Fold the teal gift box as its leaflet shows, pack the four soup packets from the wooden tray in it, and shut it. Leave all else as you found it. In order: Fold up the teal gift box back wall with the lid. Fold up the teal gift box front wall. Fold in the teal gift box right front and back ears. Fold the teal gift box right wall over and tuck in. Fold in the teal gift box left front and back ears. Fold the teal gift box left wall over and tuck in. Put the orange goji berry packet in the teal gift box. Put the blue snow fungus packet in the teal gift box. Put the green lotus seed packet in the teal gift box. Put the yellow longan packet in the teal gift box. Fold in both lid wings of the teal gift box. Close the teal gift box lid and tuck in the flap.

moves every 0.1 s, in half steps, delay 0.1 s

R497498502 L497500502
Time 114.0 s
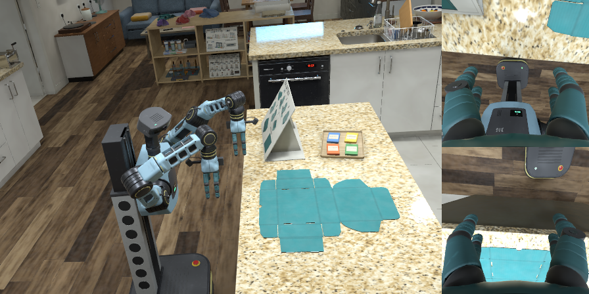C527 R468732614500600500499500600112t519434631i519566631m481566631r481434631e401706590 L497728687500600500501500400112t519566631i519434631m481434631r481566631e449710734

R497496502 L497498502
R498492501e502492499 L497492502e500494497
R498484501e503484500 L497484502e502486499
R500476503e502476499 L498476504e502476499
R498466504e502468499 L498468504e502468499
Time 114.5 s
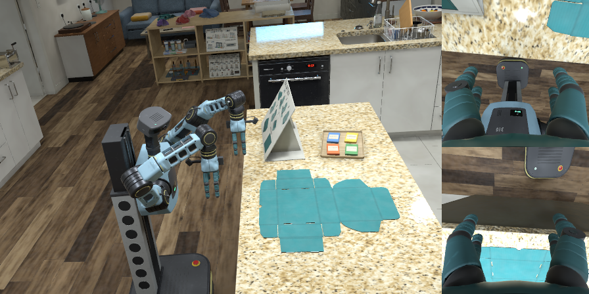C527 R468730614500600500499500600112t519434631i519566631m481566631r481434631e401704590 L497727687500600500501500400112t519566631i519434631m481434631r481566631e449708734

R498458504e502458499 L498458504e502460499
R497448502e500450500 L497448502e500452497
R498440501e501444502 L498440501e500448493
R498432501e502438503 L498434501e497446485
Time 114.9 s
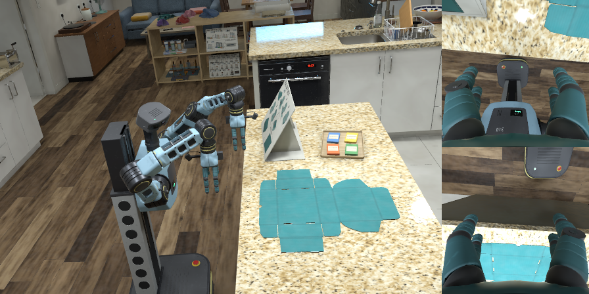C527 R468723614500600500499500600112t519434631i519566631m481566631r481434631e401696590 L497720687500600500501500400112t519566631i519434631m481434631r481566631e449701734

R498428501e503436505 L498430501e492442481
R497432502e502438503 L497432502e492440486
R497436502e501440502 L497434502e495440489
R497440502e500442500 L497440502e500442497
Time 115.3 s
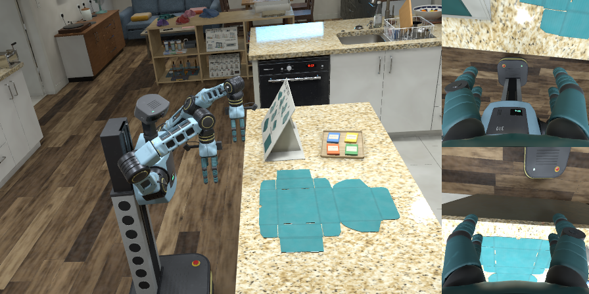C527 R468712614500600500499500600112t519434631i519566631m481566631r481434631e402686591 L497709687500600500501500400112t519566631i519434631m481434631r481566631e448691732

R497440502e500442500 L497442502e502444499
R498442504e501442502 L497442502e502444499
R498440504e501442502 L498440504e500444497
R497440502e503442500 L497440502e499444496
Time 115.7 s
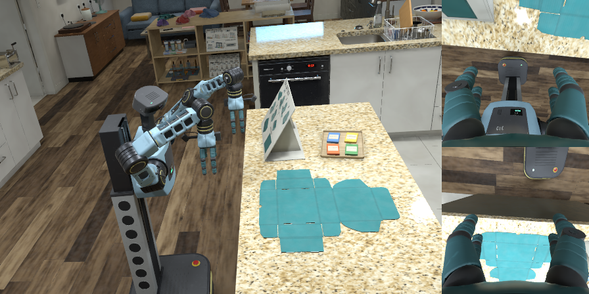C527 R468703614500600500499500600112t519434631i519566631m481566631r481434631e401676591 L497699687500600500501500400112t519566631i519434631m481434631r481566631e448682732

R498442501e502444499 L497442502e503444500
R498440501e502442499 L497442502e502444499
R498440501e503442500 L498440504e500444497
R497440502e501442502 L498442504e502444499
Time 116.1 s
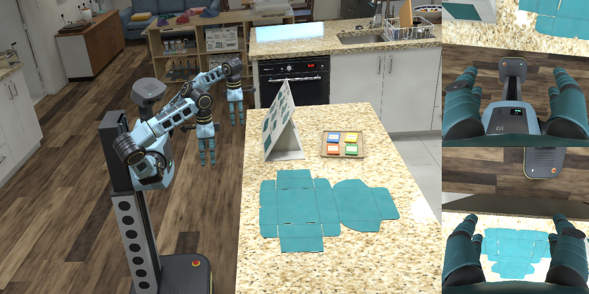C527 R468693614500600500499500600112t519434631i519566631m481566631r481434631e402667591 L497690687500600500501500400112t519566631i519434631m481434631r481566631e448672732

R497444502e500444500 L497444502e503446500
R497442502e501444502 L497442502e502446499
R498442504e502444499 L497442502e503446500
R498440504e503442500 L497440502e500444497
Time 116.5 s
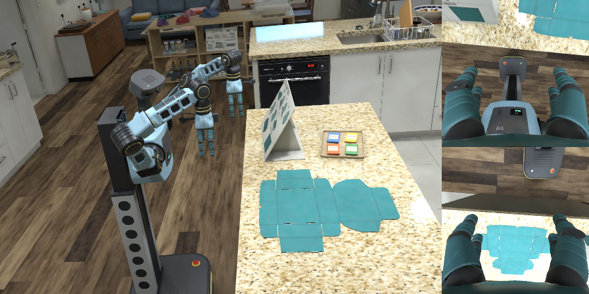C527 R468684614500600500499500600112t519434631i519566631m481566631r481434631e401658591 L497681687500600500501500400112t519566631i519434631m481434631r481566631e448663732

R497438502e503442500 L497440502e499444496
R497440502e501442502 L498442504e502444499
R497440502e501442502 L497442502e502444499
R497442502e501442502 L497442502e502444499
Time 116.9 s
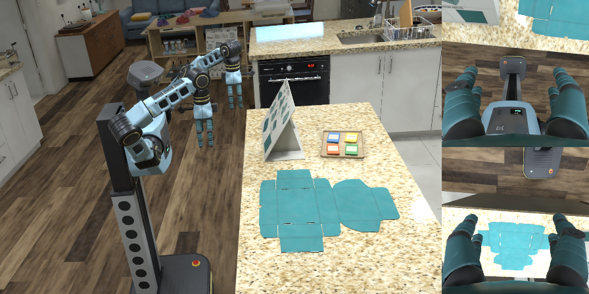C527 R468674614500600500499500600112t519434631i519566631m481566631r481434631e401648591 L497671687500600500501500400112t519566631i519434631m481434631r481566631e448653732

R498440504e503442500 L497440502e500444497
R497440502e503442500 L495440503e502444499
R497442502e503442500 L495442503e502444499
R497444502e502444499 L496444505e503446500
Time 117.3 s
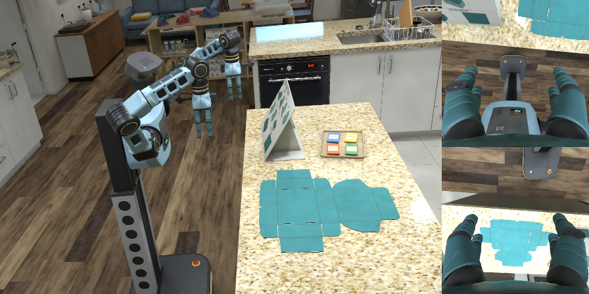C527 R468665614500600500499500600112t519434631i519566631m481566631r481434631e401639591 L497662687500600500501500400112t519566631i519434631m481434631r481566631e448644732

R498442504e503444500 L498442504e500446497
R500440503e503442500 L498442504e500446497
R498442501e503442500 L497442502e502446499
R497442502e500442500 L497442502e502446499
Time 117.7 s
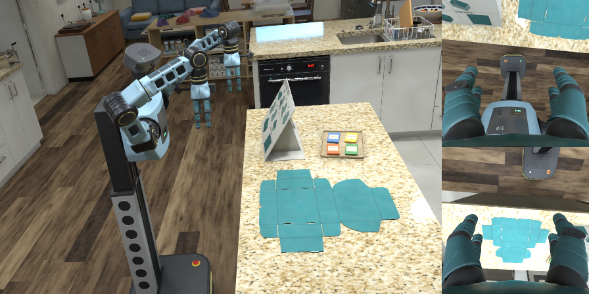C527 R468655614500600500499500600112t519434631i519566631m481566631r481434631e402629591 L497652687500600500501500400112t519566631i519434631m481434631r481566631e448634732

R497440502e500442500 L497442502e502444499
R497440502e503442500 L496440505e502444499
R497442502e502444499 L495444503e504446502
R498448504e500446497 L496448505e507448507
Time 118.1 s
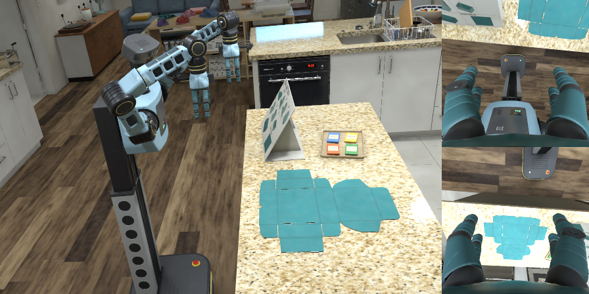C527 R468646614500600500499500600112t519434631i519566631m481566631r481434631e401620591 L497643687500600500501500400112t519566631i519434631m481434631r481566631e448625732

R498456504e499450496 L497456502e509448516
R498464504e500458497 L497466502e506456513
R497472502e500472497 L497476502e503470505
R497482502e502484499 L496484505e500484500
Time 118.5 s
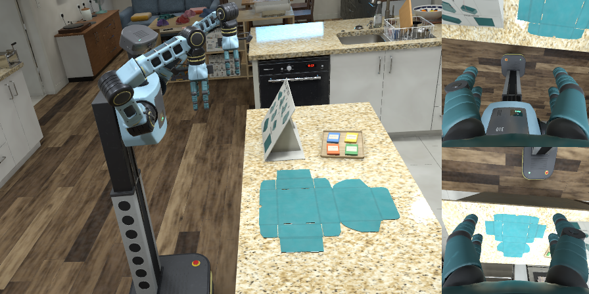C527 R468639614500600500499500600112t519434631i519566631m481566631r481434631e401613590 L497636687500600500501500400112t519566631i519434631m481434631r481566631e449617735

hold
hold
L497498502
hold
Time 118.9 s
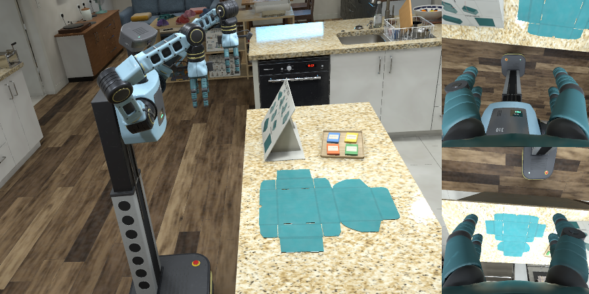C527 R468638614500600500499500600112t519434631i519566631m481566631r481434631e401612590 L497635687500600500501500400112t519566631i519434631m481434631r481566631e449616735

hold
hold
hold
B501496500
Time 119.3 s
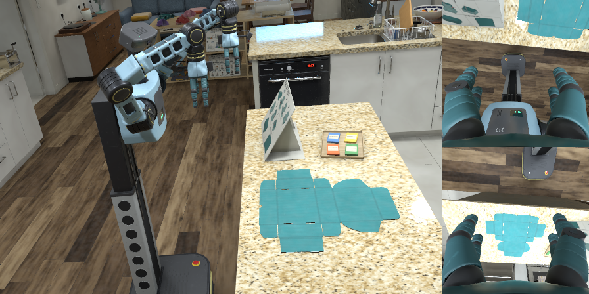C527 R468638614500600500499500600112t519434631i519566631m481566631r481434631e401612590 L497635687500600500501500400112t519566631i519434631m481434631r481566631e449616734

B504489499
B506481497
B509474496
B511467496
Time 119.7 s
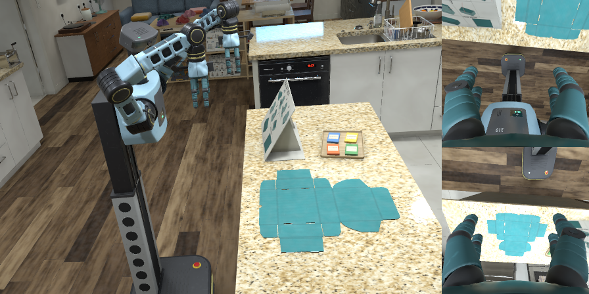C527 R470638608500600500500500600112t519434631i519566631m481566631r481434631e403612583 L499635681500600500500500400112t519566631i519434631m481434631r481566631e451616727

B514461495
B515455494
L496498501 B517450493
B518446493
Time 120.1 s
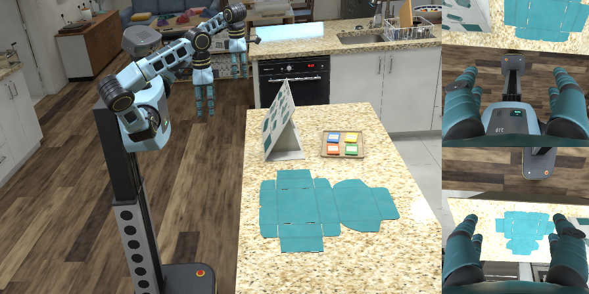C527 R475638588500600500502500600112t519434631i519566631m481566631r481434631e408612564 L506635660500600500499500400112t519566631i519434631m481434631r481566631e458616707

B519443493
B519441493
B520440492
B520440492
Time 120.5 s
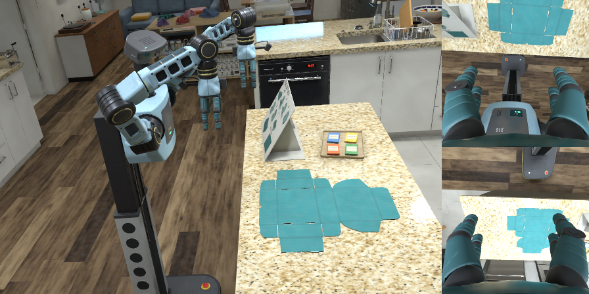C527 R481638561500600500504500600112t519434631i519566631m481566631r481434631e413612540 L513635632500600500496500400112t519566631i519434631m481434631r481566631e467616681

B519442493
B518444493
B518447493
B517452494
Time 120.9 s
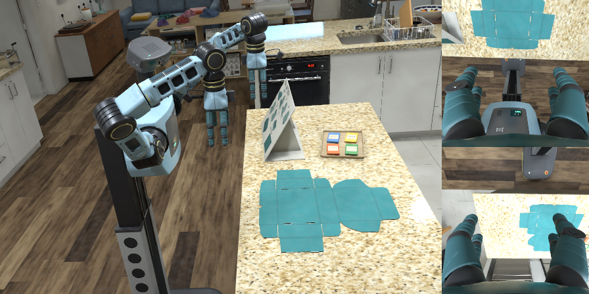C527 R486638535500600500506500600112t519434631i519566631m481566631r481434631e417612515 L520635605500600500494500400112t519566631i519434631m481434631r481566631e474616656

B514457495
B512463495
B510470496
B508477497
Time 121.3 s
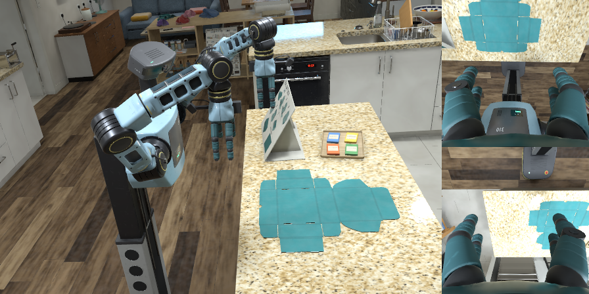C527 R489638517500600501507499600112t519434631i519566631m481566631r481434631e420612499 L524635587500600500493500400112t519566631i519434631m481434631r481566631e479616639

B505484498
hold
hold
hold
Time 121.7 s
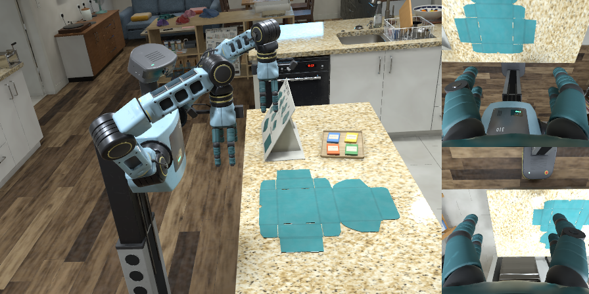C527 R490638513500600500508500600112t519434631i519566631m481566631r481434631e421612495 L525635583500600500493500400112t519566631i519434631m481434631r481566631e481616635

hold
hold
hold
hold
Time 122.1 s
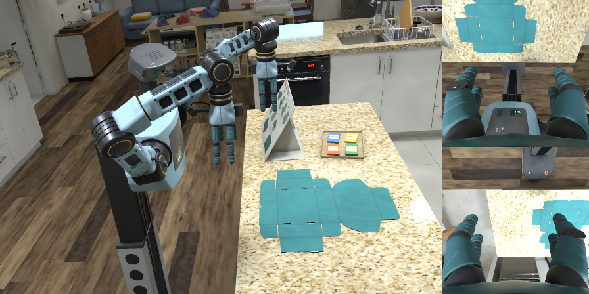C527 R490638513500600500508500600112t519434631i519566631m481566631r481434631e421612495 L525635583500600500493500400112t519566631i519434631m481434631r481566631e480616634

hold
hold
hold
L498502504498500501500
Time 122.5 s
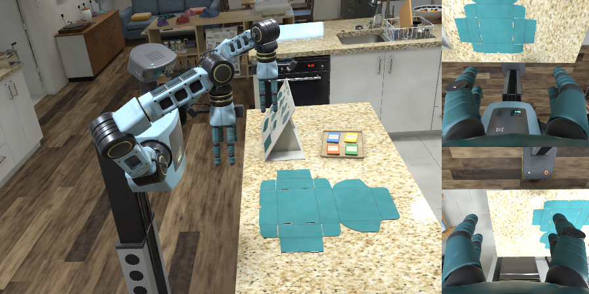C527 R490638514500600500508500600112t519434631i519566631m481566631r481434631e421612495 L525635584500600500493500400112t519566631i519434631m481434631r481566631e480616635

L502512496493500505500
L514526488482502510500
L523542481469502519500
L533556474455500527500
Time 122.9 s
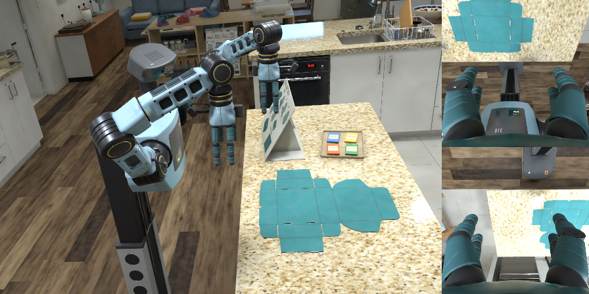C527 R489638513500600500508500600112t519434631i519566631m481566631r481434631e421612495 L526638581495600493492492401112t519566631i519434631m481434631r481566631e483618636

L541568469439494535500e559546556
L548576461426486544500e567562571
L557580460414474555500e571582584
L568580465404460565500e573604600
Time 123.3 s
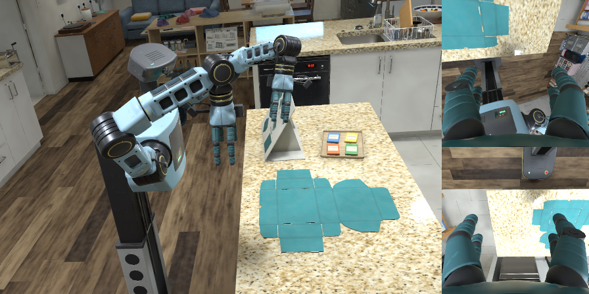C527 R490638513500600500508500600112t519434631i519566631m481566631r481434631e421612495 L534650574475587457503457410112t519566631i519434631m481434631r481566631e493627646

L587578481399442576500e566624612
L613584509399422586500e551648628
L642600549404402599500e529664639
L666636598412382611500e506672645
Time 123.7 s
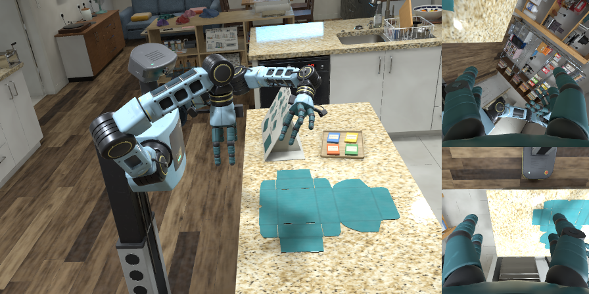C527 R490638513500600500508500600112t519434631i519566631m481566631r481434631e421612495 L550662571472536411557431455112t519566631i519434631m481434631r481566631e503648665

L679690655425366623500e472672652
L667760715443356635500
L622834771464350647500
L547894814482348659500e377634645
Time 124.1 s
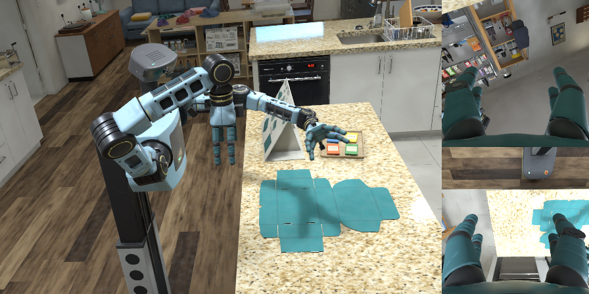C527 R490638513500600500508500600112t519434631i519566631m481566631r481434631e421612495 L579697600535502407593488535112t519566631i519434631m481434631r481566631e496676689

L495872804483352668500e388588612
L496776742471358664500e437544556
L517666671466366646500e487514506
L530588623468374625500
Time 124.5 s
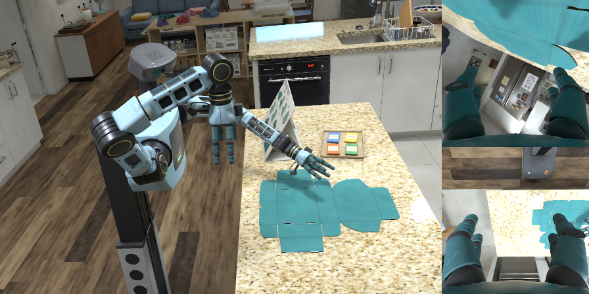C527 R489637514500600500508500600112t519434631i519566631m481566631r481434631e421612495 L583747643574547451519555581112t519566631i519434631m481434631r481566631e483687702

L516548599475386610500
L484542589481396601500t502509497e527500469
L460538586487406592500t503517495e523504470
L444532583491416585500t504523493e518508473
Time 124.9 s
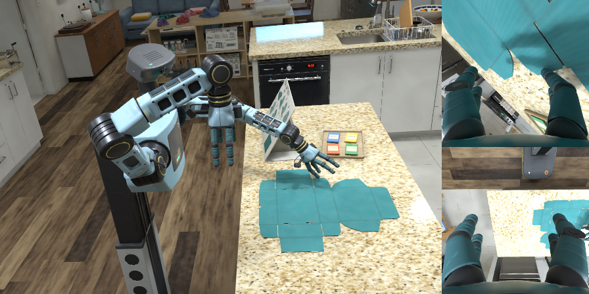C527 R489638512500600501508499600112t519434631i519566631m481566631r481434631e421612495 L584752658555582484441552561100t515550635i519434631m481434631r481566631e487685698

L433522576497424576500t505524492e513510476
L426510562498434567500t504519493e509510481
L426494547500442559500t503514494e509506484
L426480534500452552500t501500500e506502488
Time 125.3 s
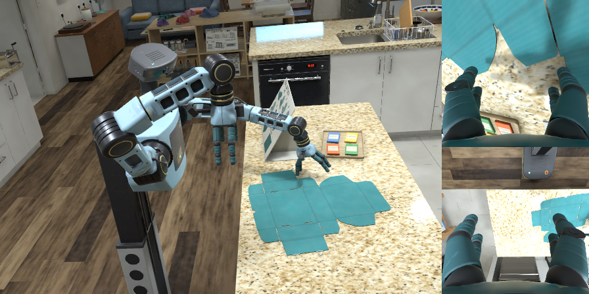C527 R490638514500600500508500600112t519434631i519566631m481566631r481434631e421612495 L572755670522598498407521530112t520575627i519434631m481434631r481566631e489687695

L434476524500460546500t499493503e507500485
L444480517502470538500t498491504
L459486511501478529500
L474490508501486519500t499497501
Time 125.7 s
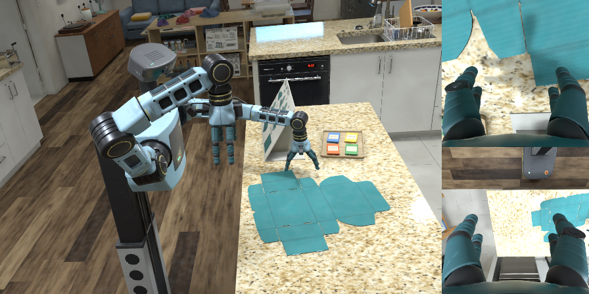C527 R489638514500600500508500600112t519434631i519566631m481566631r481434631e421612495 L562752673500600500401500511112t519568630i519434631m481434631r481566631e489686694

hold
hold
hold
hold
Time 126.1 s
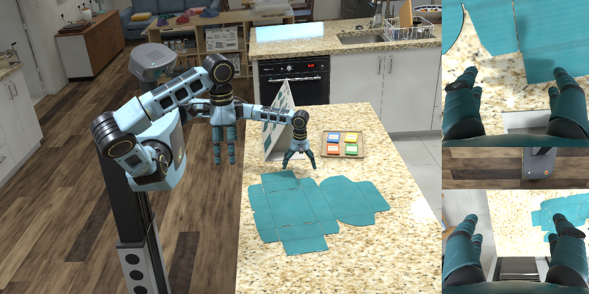C527 R490638514500600500508500600112t519434631i519566631m481566631r481434631e421612495 L561752674495600500400495508112t519566631i519434631m481434631r481566631e490686694

R497500500 L497498500
hold
R498502501502500499500
R501506502508496497500
R507516503518490495500e498512487
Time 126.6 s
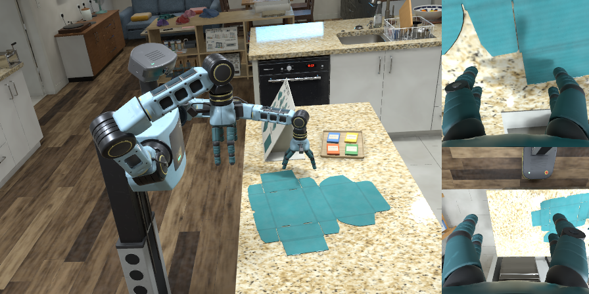C527 R490638514500600501508499600112t519434631i519566631m481566631r481434631e421612494 L561751674495600500400495508112t519566631i519434631m481434631r481566631e490686694

R518528505534482489500e496522476
R530540511551476482500e493536466
R543548516567470473500e491552452
R556552524582468460500e493570444
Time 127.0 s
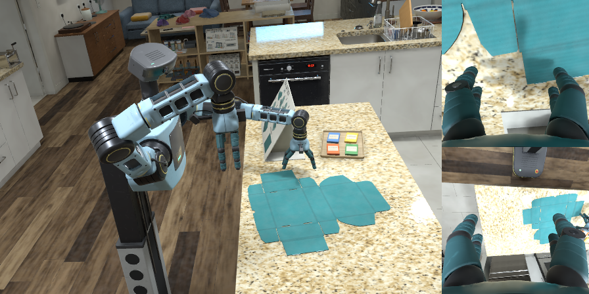C527 R493643515506598520497480598112t519434631i519566631m481566631r481434631e420617489 L561751674495600500400495508112t519566631i519434631m481434631r481566631e490686694

R572550533595468448500e494588436
R585544538603476435500e497606433
R602536541609490426500e507622434
R618534537611508422500e518640439
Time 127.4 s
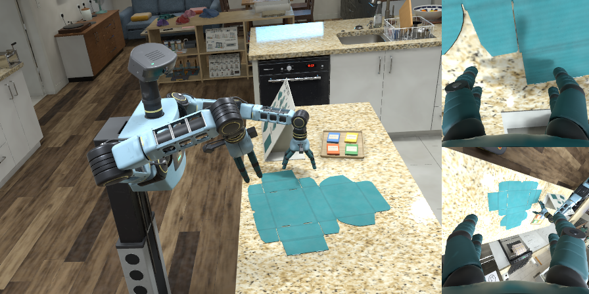C527 R506650522522570568469439573112t519434631i519566631m481566631r481434631e419633479 L561751674495600500400495508112t519566631i519434631m481434631r481566631e490686694

R635544532609528426500e532650448
R647572532600548440500e548656461
R651616545582564464500e566660479
R646672576560570495500e583658496
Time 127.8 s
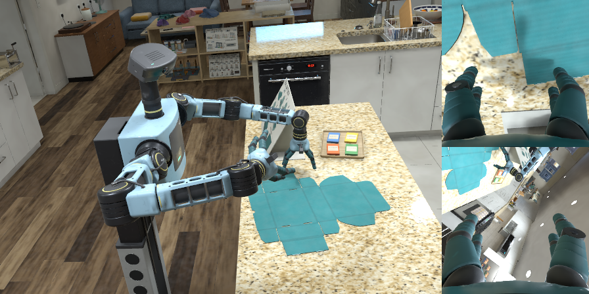C527 R528657527549506587448422536112t519434631i519566631m481566631r481434631e426658472 L561751673496600500400495508112t519566631i519434631m481434631r481566631e490686694

R628724613532568529500e599648516
R606760638504558558500e613636536
R588776636482548583500e620612550
R577766600470542599500e625590564
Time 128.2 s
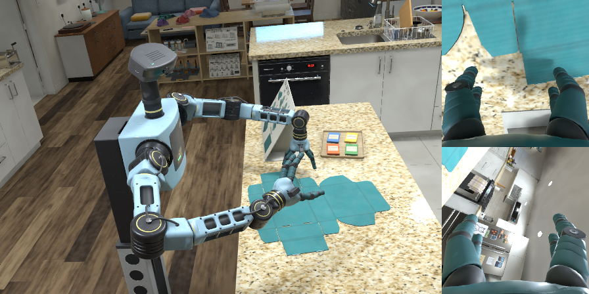C527 R551691542577500564472410534112t519434631i519566631m481566631r481434631e443681476 L561751674496600501400496508112t519566631i519434631m481434631r481566631e490686694

R570742551465542607500
R560710509464544613500
R542672483469548612500
R519632475472550610500
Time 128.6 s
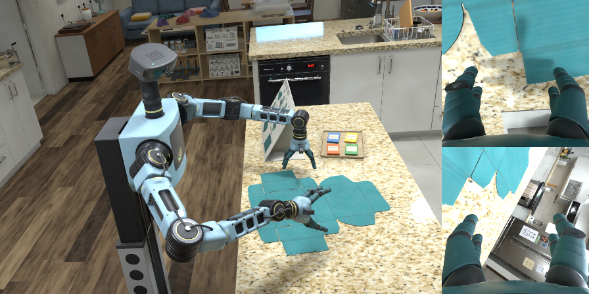C527 R564731550574554541533419548112t519434631i519566631m481566631r481434631e462689487 L561751674496600500400496508112t519566631i519434631m481434631r481566631e490686694

R495596482476550605500
R473564497481552599500
R460540513486556588500
R452522526489562578500e569502598
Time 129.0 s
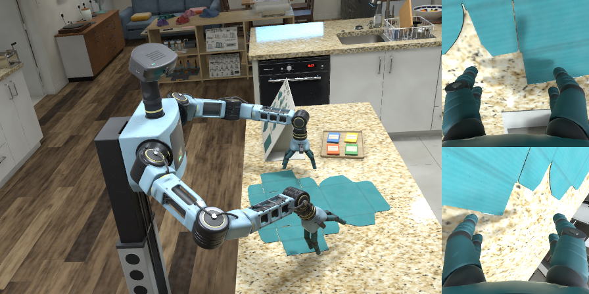C527 R563749547538591516582458539112t519434631i519566631m481566631r481434631e477689501 L561751674496600500400495508112t519566631i519434631m481434631r481566631e490686694

R450512537491564567500e555508596
R452506539492562555500e545510588
R458504537491554543500e530508574
R465502527492544530500
